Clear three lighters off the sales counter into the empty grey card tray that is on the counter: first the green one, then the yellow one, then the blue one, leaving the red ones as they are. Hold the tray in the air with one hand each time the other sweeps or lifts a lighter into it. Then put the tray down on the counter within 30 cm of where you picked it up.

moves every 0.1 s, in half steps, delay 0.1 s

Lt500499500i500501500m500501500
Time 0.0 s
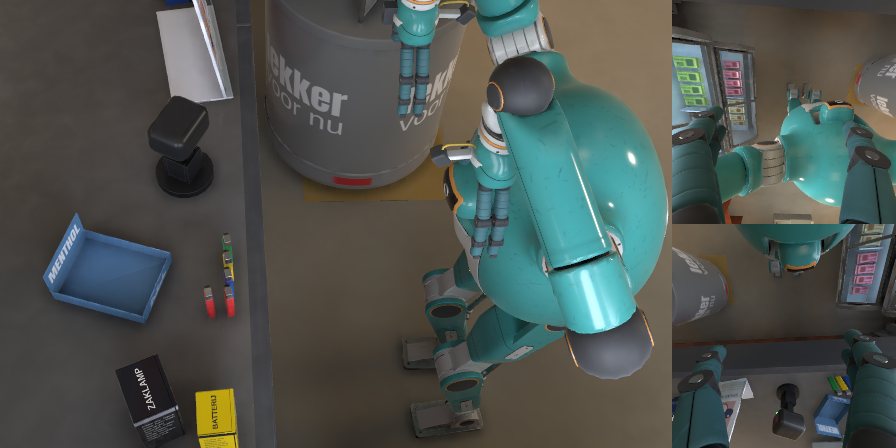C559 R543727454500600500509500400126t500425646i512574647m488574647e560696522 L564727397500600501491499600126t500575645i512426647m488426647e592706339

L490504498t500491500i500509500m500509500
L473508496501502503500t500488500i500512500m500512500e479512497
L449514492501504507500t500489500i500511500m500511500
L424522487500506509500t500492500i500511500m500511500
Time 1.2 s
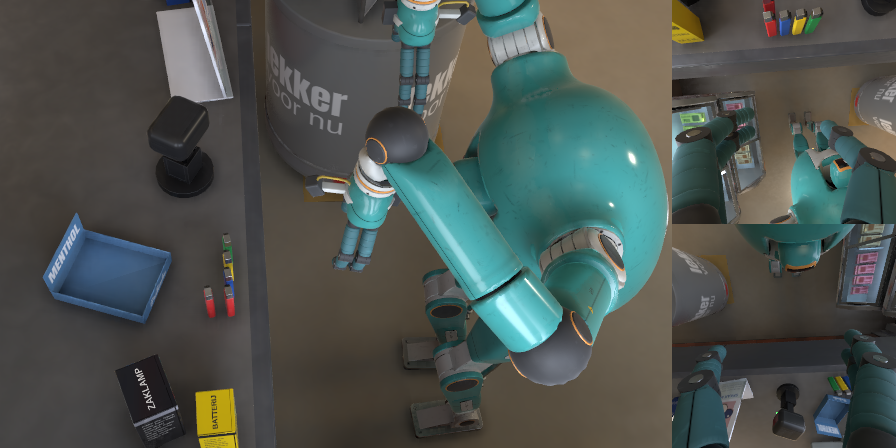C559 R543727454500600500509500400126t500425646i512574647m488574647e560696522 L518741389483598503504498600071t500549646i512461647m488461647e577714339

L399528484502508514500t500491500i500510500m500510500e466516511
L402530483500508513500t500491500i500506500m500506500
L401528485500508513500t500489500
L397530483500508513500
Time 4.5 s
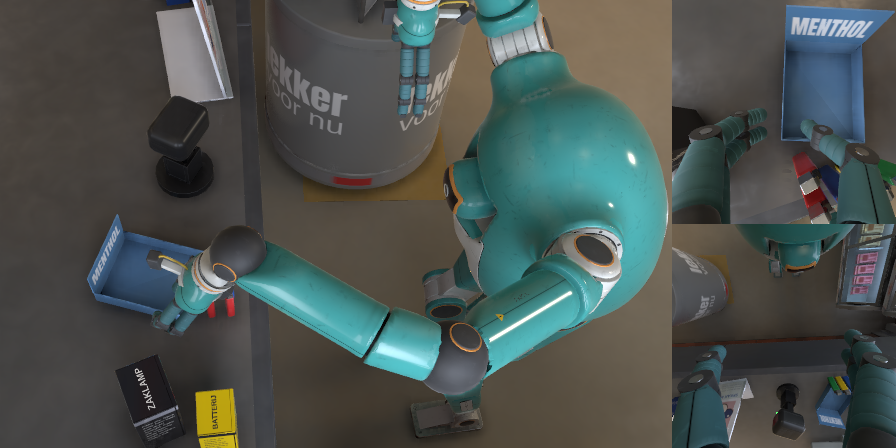C559 R543727454500600499509499400126t500425646i512574647m488574647e560696522 L458775379454588512525500597037t500527645i512474646m488474646e553736344

Rt500512500i500488500m500488500 L486508502i500504500m500504500e491496514
L482514505t500496500i500504500m500504500e489500515
Rt500510499i500490499m500490499 L483518503t500496500i500504500m500504500
Rt500507499i500490499m500490499 L486528502t500496500i500504500m500504500
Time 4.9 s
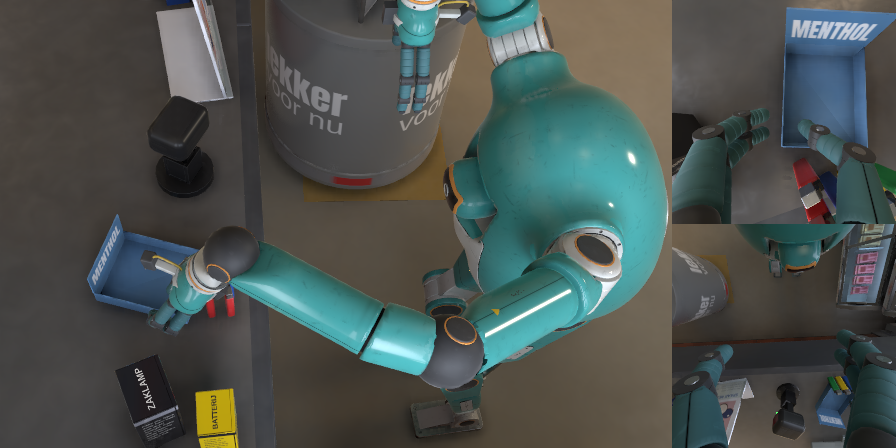C559 R543727454500600500509500400112t500435646i512563647m488563647e560696522 L455777379454588512525500597030t500524645i512477646m488477646e551736346

Rt500506500i500489500m500489500 L488526501t500496500i500504500m500504500
Rt500506500i500488500m500488500 L495524502t500496500i500504500m500504500
Rt500506500i500487500m500487500 L499518502t500496500i500504500m500504500
Rt500507500i500488500m500488500 L500514500t500496500i500504500m500504500
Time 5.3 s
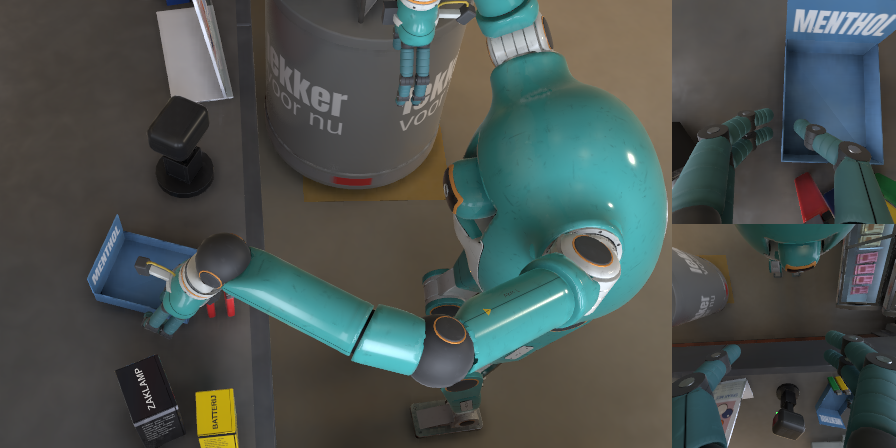C559 R543727454500600500509500400089t500444646i512550647m488550647e560696522 L453783380455588512525500597020t500519645i512482646m488482646e549739346

Rt500508500i500488500m500488500 L501510498t500496500i500504500m500504500
Rt500509500i500488500m500488500 Lt500496500i500504500m500504500
Rt500509500i500489500m500489500 L500500500t500496500i500504500m500504500
Rt500509500i500495500m500495500 Lt500496500i500504500m500504500
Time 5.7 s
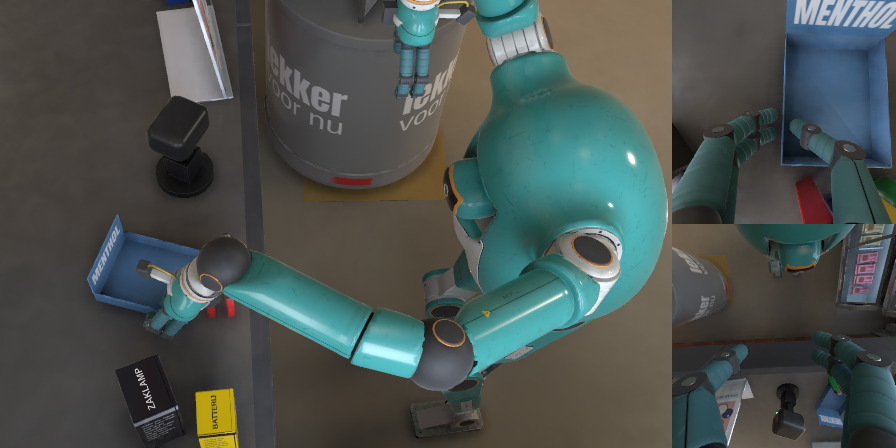C559 R543727454500600500509500400068t500452646i512537647m488537647e560696522 L453785380455588512525500597012t500515645i512485646m488485646e550740346

R498500499t500509500i500496500m500496500 Lt500496500i500504500m500504500
R492500494497494501500t500512500 Lt500496500i500504500m500504500
R484502488496488505500t500503500i500496500m500496500e484510497 Lt500496500i500504500m500504500
R472502480492480507500t500511498i500490498m500490498e471518496 Lt500496500i500504500m500504500
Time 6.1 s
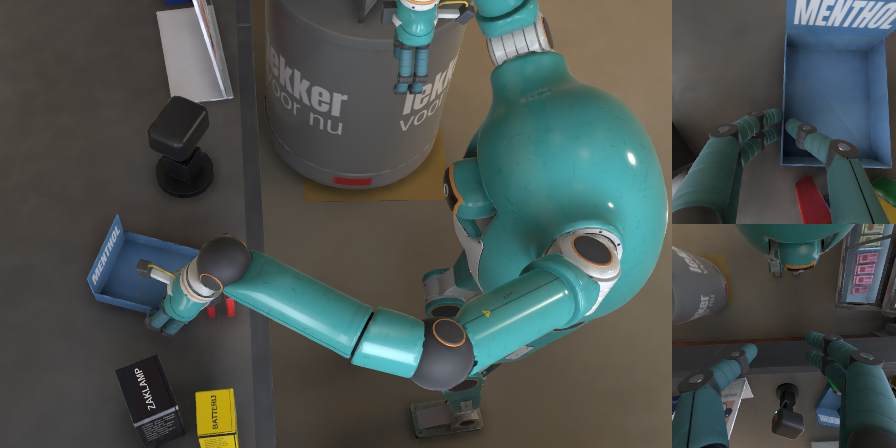C559 R542727454500600499511499401051t500463646i512531647m488531647e560697522 L453784380455588512525500597003t500510645i512490646m488490646e549740346

R462502473489474510500t500502500i500499500m500499500 L500498500t500501500i500499500m500502500
R455504468486470511500t500512498i500494499m500494499 L500488500t500491496i500507497m500507497
R453504467486470511500t500499501i500505501m500505501 L500472500t500481490i500514493m500514493
R453504467486468511500 L500442500t500474484i500520490m500519490
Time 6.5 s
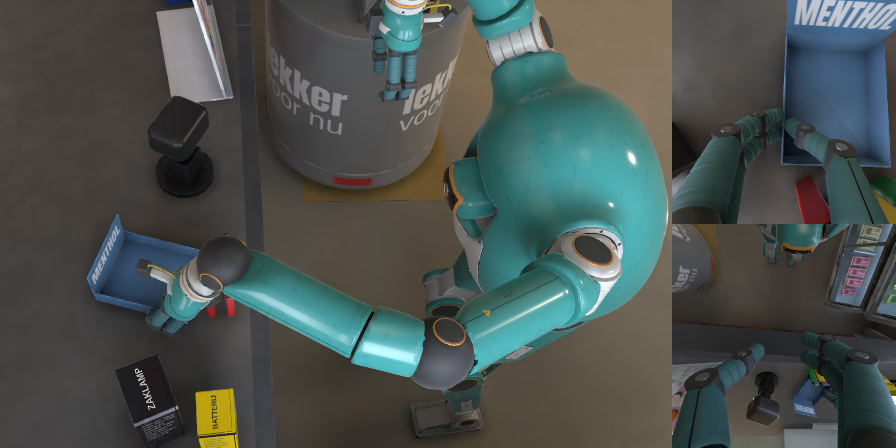C559 R534728448494599491529493405039t500470645i512526646m488526646e554700520 L453784380455588512525500597000t500509645i512491646m488492647e550739346

R453504467483468512500t500496501 L501420503m500519490
R452504467483468512500 L509404504i500520490m500520490
R451504468486468511500e479518493 L522404506500498500500
R453504467486468511500e481518493 L550424510500494500500
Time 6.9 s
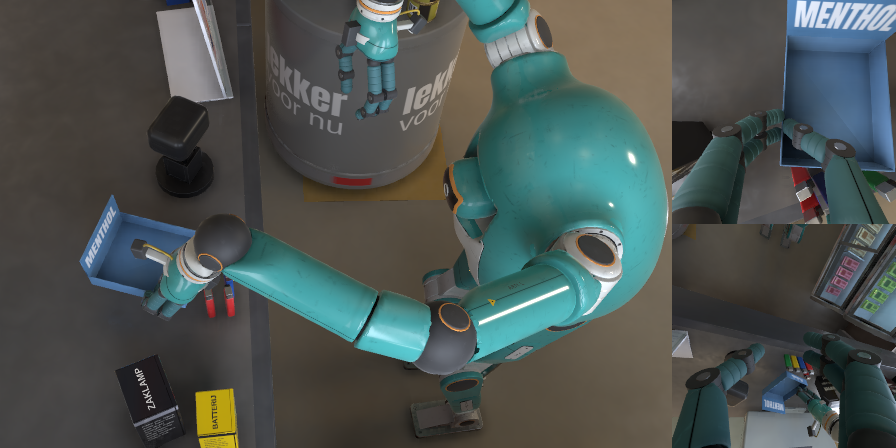C559 R522728439489596476554485417043t500469645i512529647m488529647e547706518 L454765380454588512525500597000t500506644i512492646m488493646e551731351

R453504467485468513500e477522494 L580450517500492500500
R452504467485468513500e473524487 L599476519498492499500
R452504467485466513500e476524489 L604490524500492500500
R451506468485468513500 L604500524501492498500
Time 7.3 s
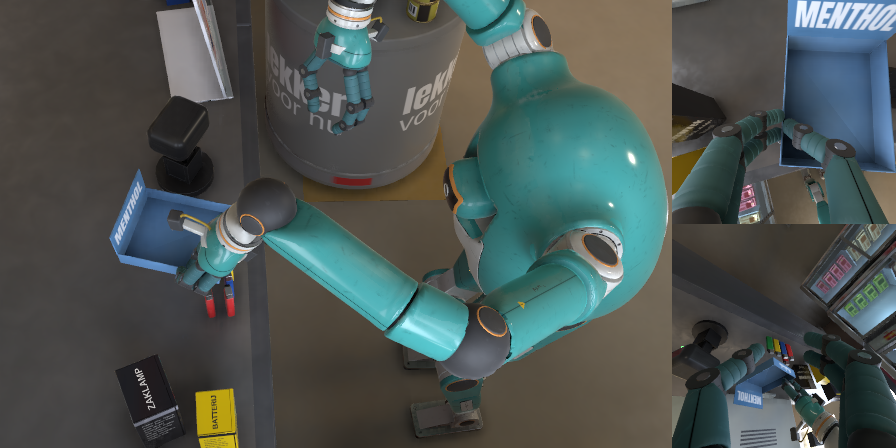C559 R512729432489592463574483435043t500469645i512530647m488530647e542711515 L472755384453588509520501598000t500506644i512492646m488493646e563725341

R452504467484468510500 L605502524501492498500e557484462
R452502467484468510500 L607500525501492498500
R452506467485468513500 L608502524501492498500
R453508469485468513500 L605506524501492498500
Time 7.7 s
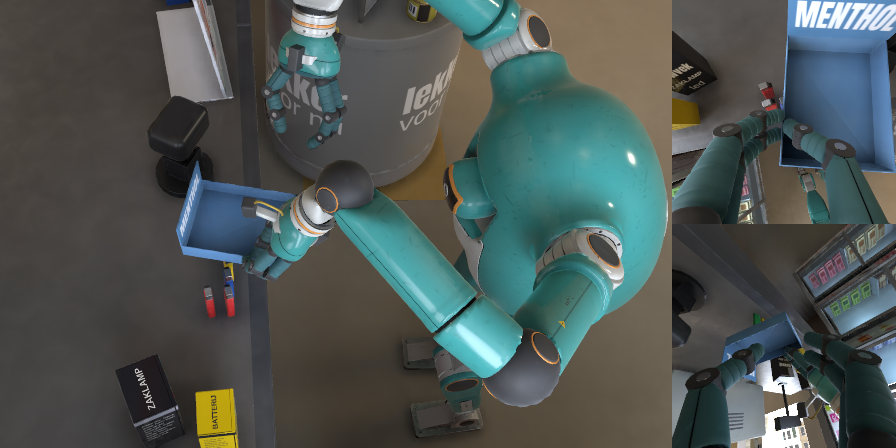C559 R501730424492586450589484457043t500469645i512530647m488530647e536717510 L495755390453588506514501599000t500506644i512492646m488493646e575722333

R453510467485468513500 L604512524501492498500
R456516471485468513500 L596530522501492498500
R458524472485468513500 L587550521501492498500e532500484
R454540470486470511500 L569568517
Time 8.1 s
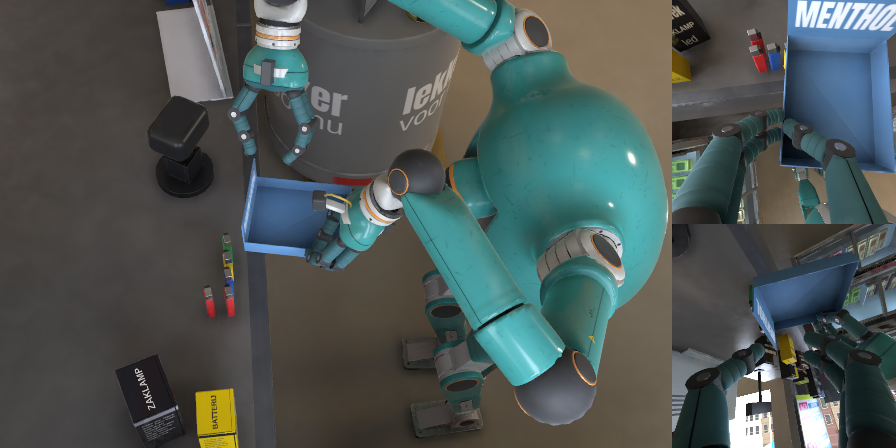C559 R492732417498580440598489482043t500469645i512530647m488530647e531724504 L517760395452588503507500600000t500506644i512492646m488493646e583722329

R452560467487472509500 L548574511501498498500
R453582467490476508500e478554477 L528562506501498498500
R462594473490478508500 L517540506501498498500
R470590479490482508500 L509518504
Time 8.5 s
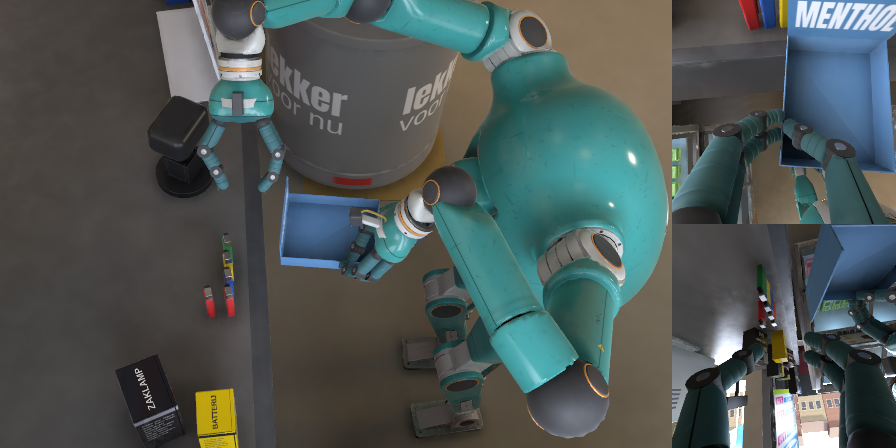C559 R482747410506574433600495503043t500469645i512530647m488530647e526736498 L526774397453588502505500600000t500506644i512492646m488493646e584725327

R474582484492484507500
R484556488496488505500 L500500500
R491536491497494501500
R495516497497498501500
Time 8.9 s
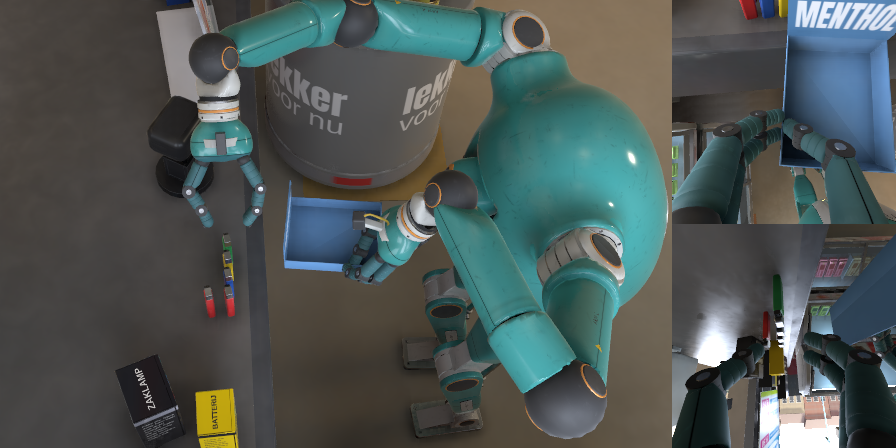C559 R478762407510571430599499514043t500469645i512530647m488530647e523745496 L527775397453588502505500600000t500506644i512492646m488493646e584725327

R498508499499498502500
hold
hold
hold
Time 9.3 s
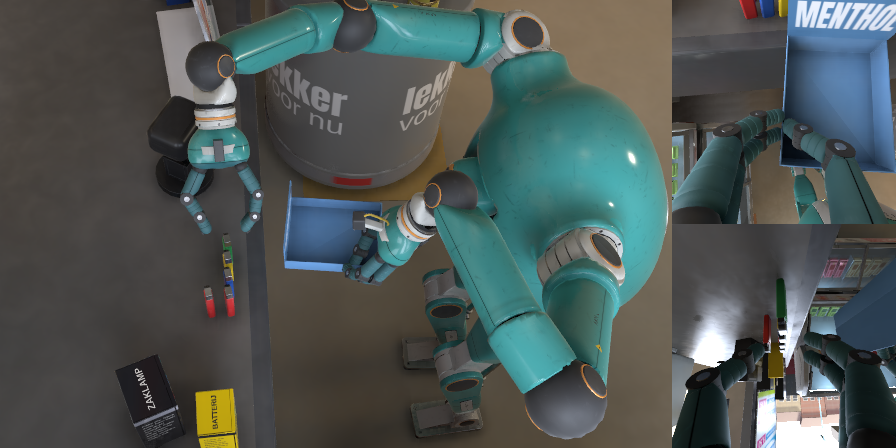C559 R477763406510571430599500515043t500469645i512530647m488530647e523746496 L527775397453588502505500600000t500506644i512492646m488493646e584725327

R499504497t500505500i500495500m500495500
R498510495500498500500
R498520495500496500500t500505500i500495500m500495500
R498528495t500505500i500495500m500495500
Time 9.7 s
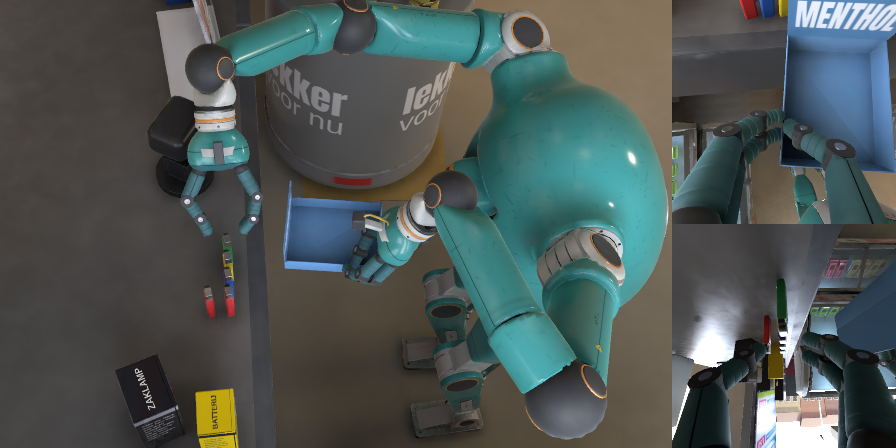C559 R477764406511571430599500516037t500473645i512527647m488527647e523747495 L527775397453588502505500600000t500506644i512492646m488493646e584725327

R498536495500498500500t500505500i500495500m500495500
R499536497500498500500t500505500i500495500m500495500e496514505
R501534498t500505500i500495500m500495500
R500528500t500505500i500495500m500495500
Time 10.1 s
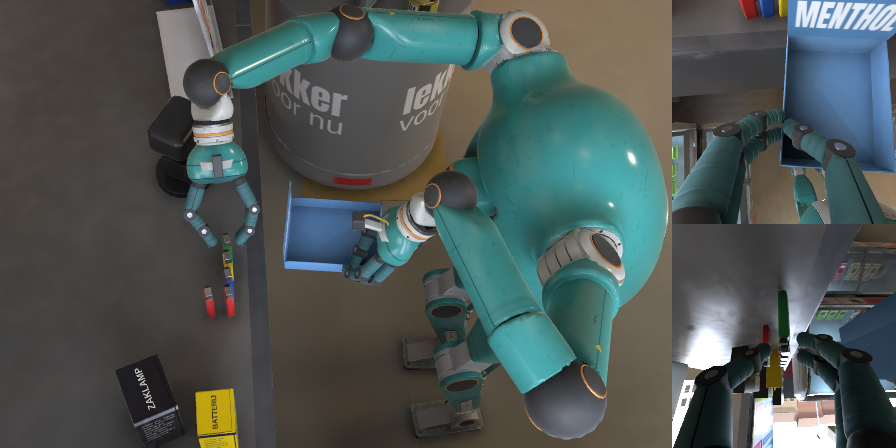C559 R477772405512571430598500518026t500478645i512521647m488521647e522750495 L527775397453588502505500600000t500506644i512492646m488493646e584725327

R499520502t500505500i500495500m500495500
R500510500t500505500i500495500m500495500
R500504500t500505500i500495500m500495500
Rt500505500i500495500m500495500
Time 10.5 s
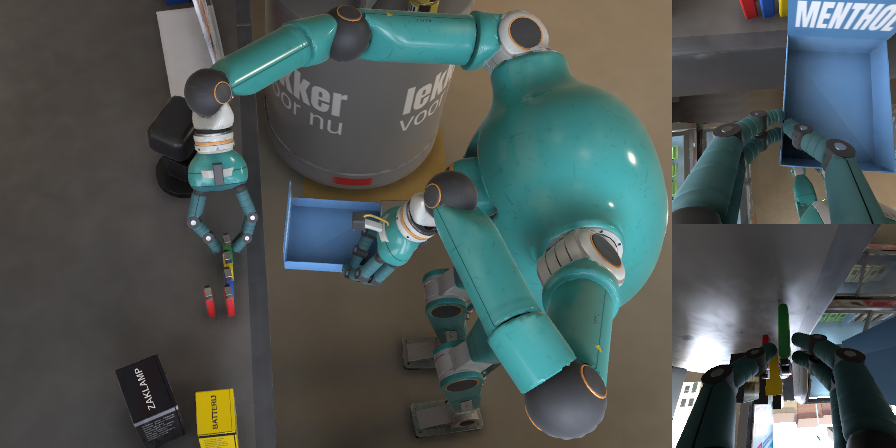C559 R477776405512571430598500518015t500484645i512516647m488516647e522753496 L527775397453588502505500600000t500506644i512492646m488493646e584725327

Rt500505500i500495500m500495500
R500496500t500501500i500499500m500499500
R500476500t500505497i500496498m500496498
R503450499t500510495i500492496m500492496
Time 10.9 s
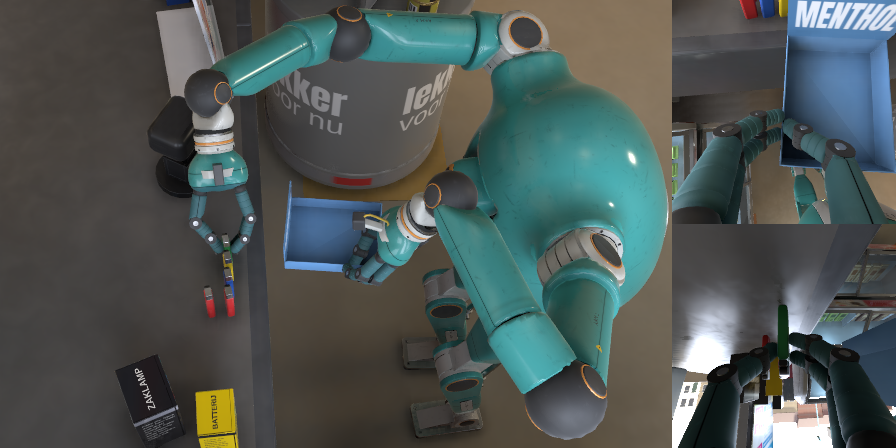C559 R477776405512571430598500518009t500487646i512513647m488513648e522753496 L527775397453588502505500600000t500506644i512492646m488493646e584725327

R516426499500502500500t500514493i500490495m500489495
R527408499501504498500t500513494m500490496 Lt500477486m500521489
R534402503501506498500e516440508
R542406504500508500500t500512495e516442523
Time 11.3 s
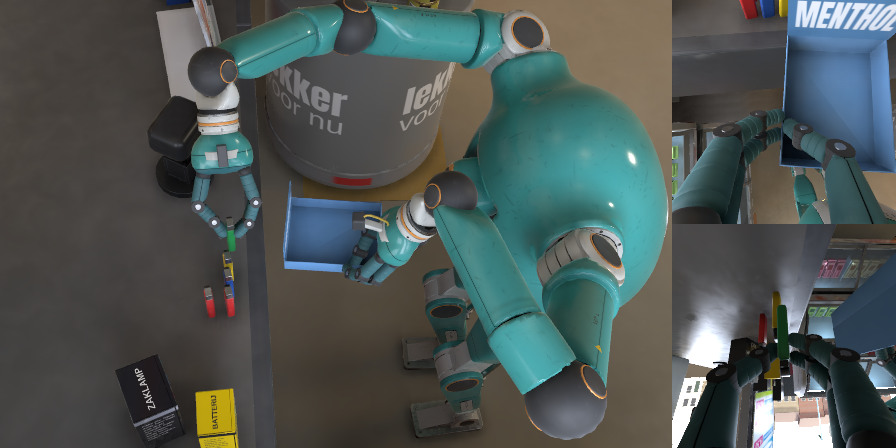C559 R481758405511571430599499516007t500488645i512512646m488512646e525741495 L527775397453588502505500600000t500506644i512492646m488493646e584725327

R561424506500512500500i500491497e511454552
R579448510499514497500e508464570
R593474514499516497500e510474584
R601490516499516497500e515474582
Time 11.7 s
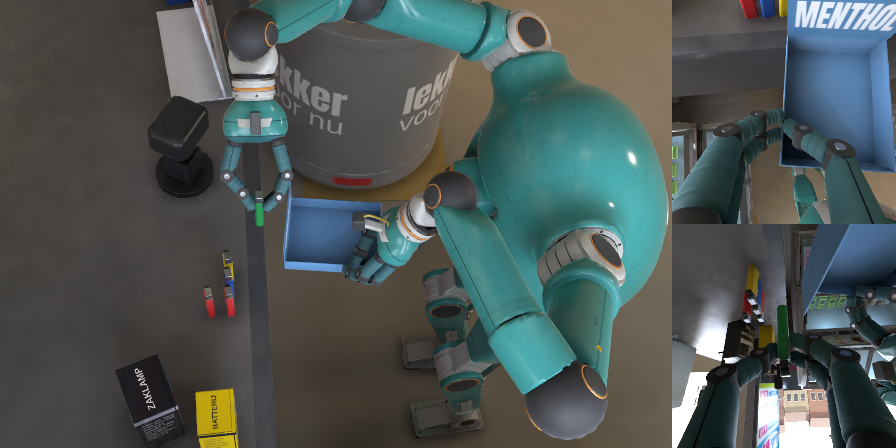C559 R495744406505571429600499506007t500488645i512512646m488512646e527733509 L527775397453588502505500600000t500506644i512492646m488493646e584725327

R602514514500516496500e517478572
R592534505500514496500
R559560492501508498500
R522582481
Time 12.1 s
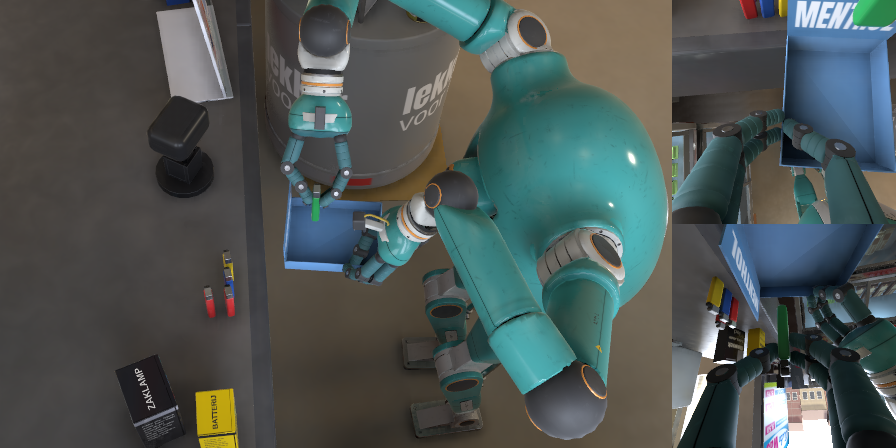C559 R515748409498570429600497494007t500488645i512512646m488512646e529730521 L527775397453588502505500600000t500506644i512492646m488493646e584725327

R504580482e486526496
R501558487e492518498
R501536494e496512500
R501524498
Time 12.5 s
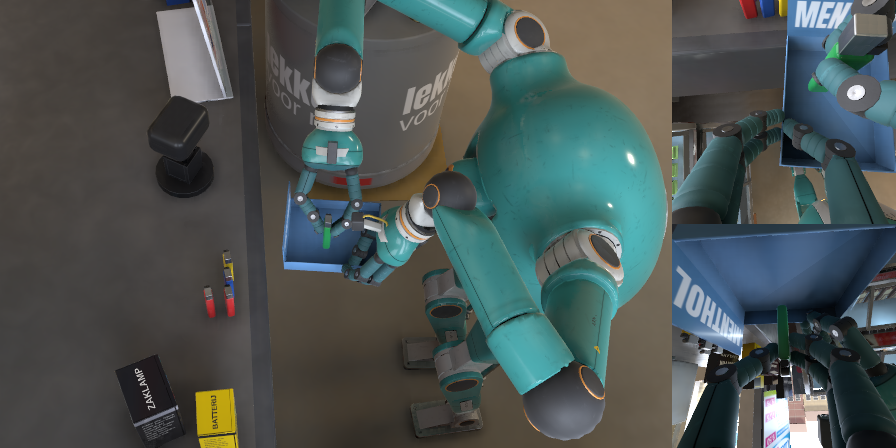C559 R516762406498571429600497494007t500488645i512512646m488512646e527734520 L527775397453588502505500600000t500506644i512492646m488493646e584725327

R500514500
hold
hold
hold
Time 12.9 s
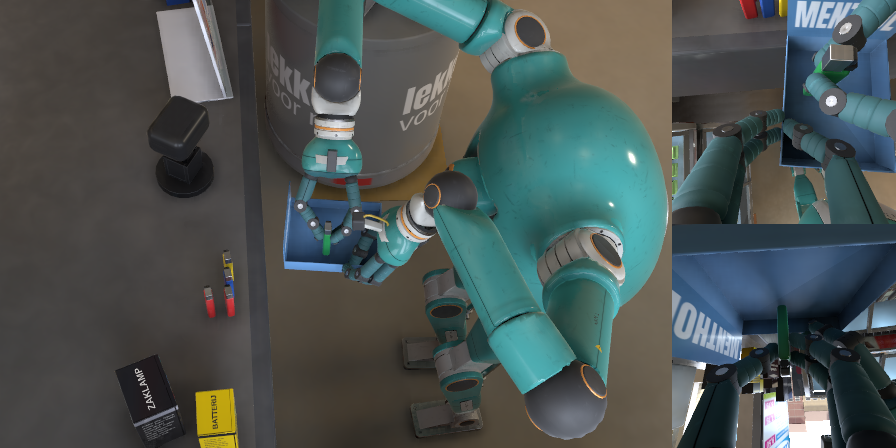C559 R516766405498571429600497494007t500488645i512512646m488512646e527735520 L527775397453588502505500600000t500506644i512492646m488493646e584725327

hold
hold
R498504499t500507498i500494498m500494498
R500504500t500501500i500499500m500499500
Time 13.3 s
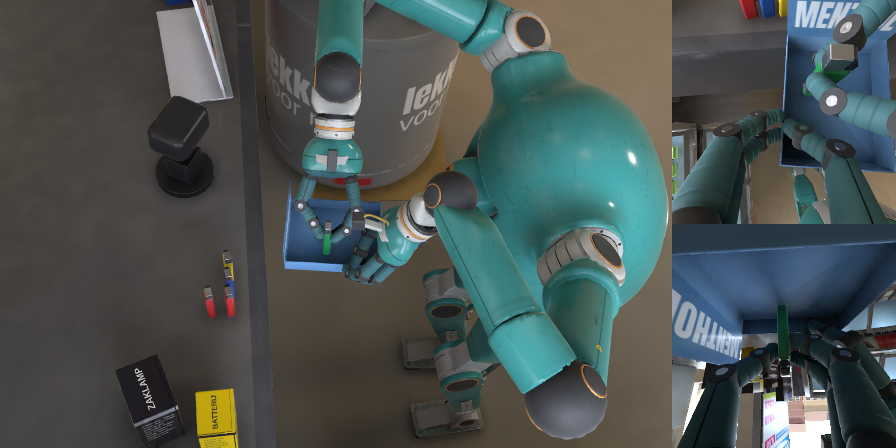C559 R516766405498571429600497494007t500488645i512512646m488512646e527735520 L527775397453588502505500600000t500506644i512492646m488493646e584725327

Rt500499500i500501500m500501500
R499494502t500498500i500503500m500503500
R499476506t500497499i500504499m500504499
R499454511t500493500i500507500m500507500
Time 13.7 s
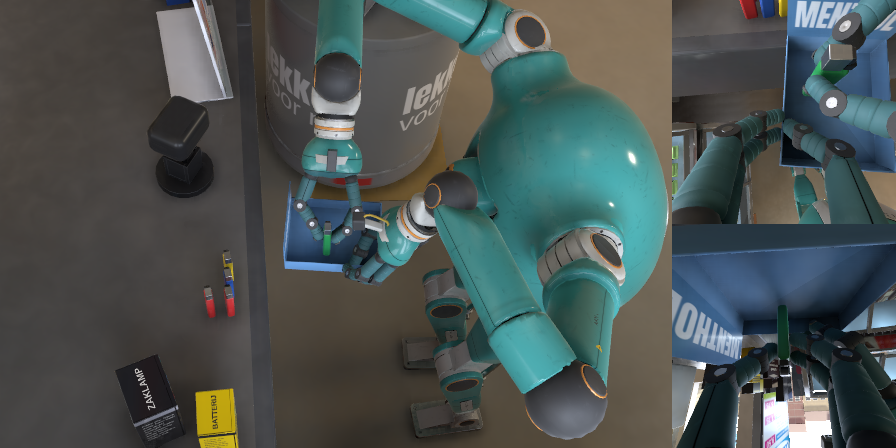C559 R516764406498571429600497494013t500485645i512515647m488515647e527735521 L527775397453588502505500600000t500506644i512492646m488493646e584725327

R491434514t500490500i500509500m500509500
R479428512500498500500e507482494
R449454496497492501500i500505500e495500473
R418486477497486501500t500498500e483524450
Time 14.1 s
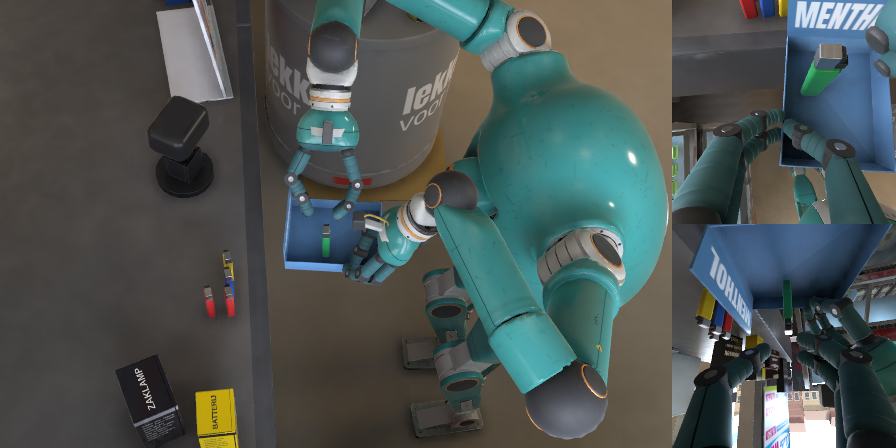C559 R511751407500570429600497497030t500476645i512523647m488523647e528732519 L527775397453588502505500600000t500506644i512493646m488493646e584725327

R402504470497484501500e480534434
R402508470497484503500e483532422
R411514472497486503500e491528419
R419518476497488503500
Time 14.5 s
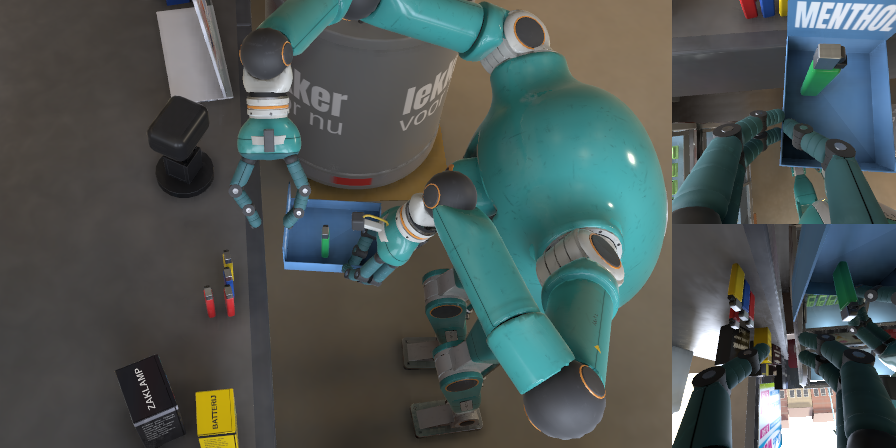C559 R493752402507569428600498508032t500475645i512524647m488524647e525738507 L527775397453588502505500600000t500506644i512492646m488493646e584725327

R432534480497492503500
R447558486498496504500
R461558493
R477540498499500502500
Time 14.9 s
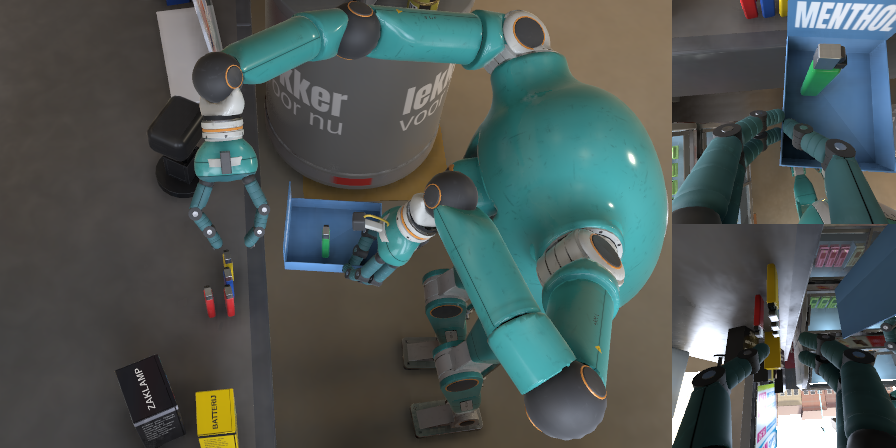C559 R479762397511568427599500514032t500475645i512524647m488524647e524746489 L527775397453588502505500600000t500506644i512492646m488493646e584725327

R487520499
R494510499
R499504497
L500500500
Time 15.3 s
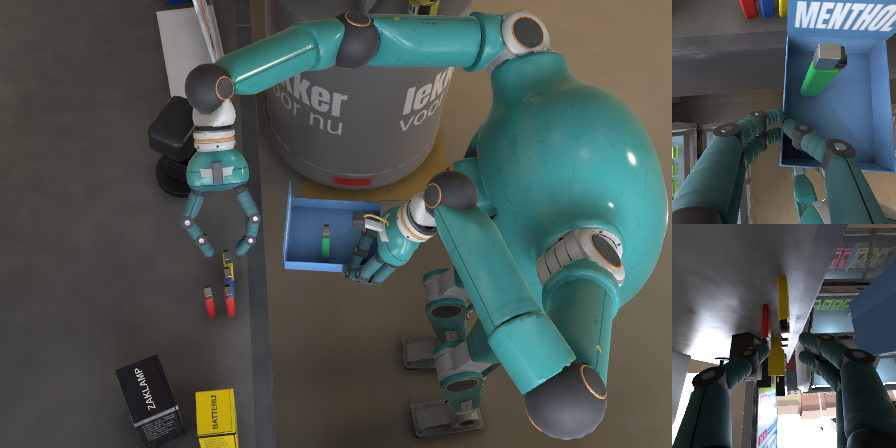C559 R477765397510568427599500514032t500475645i512524647m488524647e524748488 L527775397453588502505500600000t500506644i512492646m488493646e584725327

hold
hold
R500516500t500505500i500495500m500495500
R501534503
R501544503t500505500i500495500m500495500 L500500500499500502500
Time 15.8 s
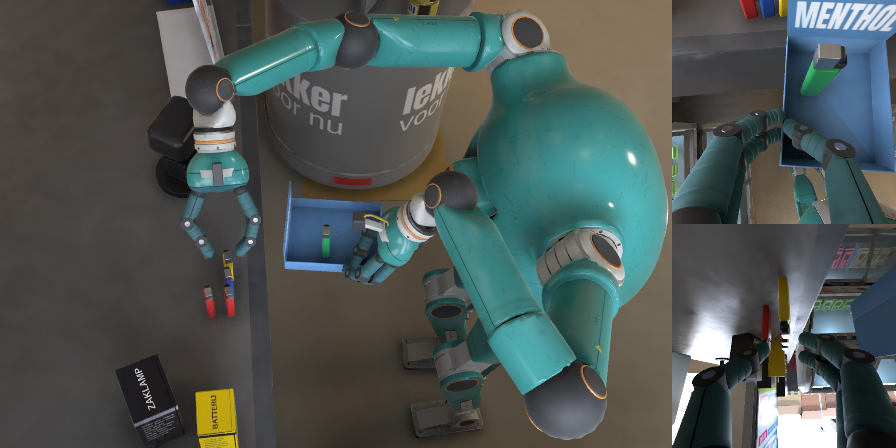C559 R477767397510568427599501514030t500476645i512523647m488523647e524748489 L527775397453588502505500600000t500506644i512492646m488493646e584725327

R499542502t500505500i500495500m500495500
R500532500t500505500i500495500m500495500 L500500500499500502500
R500520500t500505500i500495500m500495500e498504504 L500500500499500502500
Rt500505500i500495500m500495500e501496503 L502500501498500504500
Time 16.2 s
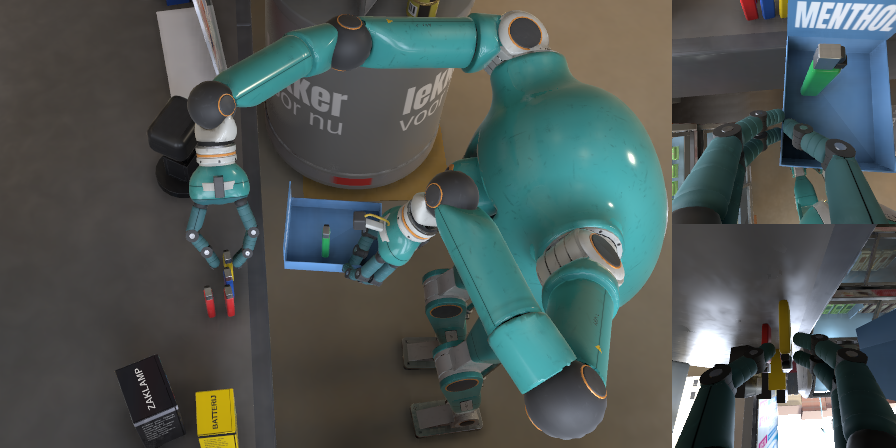C559 R477776397510568427599500514016t500483645i512516647m488516647e522754493 L527775397452588502505501600000t500506644i512493646m488493646e584725327

Rt500505500i500495500m500495500
Rt500505500i500495500m500495500 L500502500499500502500
R500496500t500502499i500498499m500498499
R502476501t500507497i500495498m500495498 L500500500499500502500
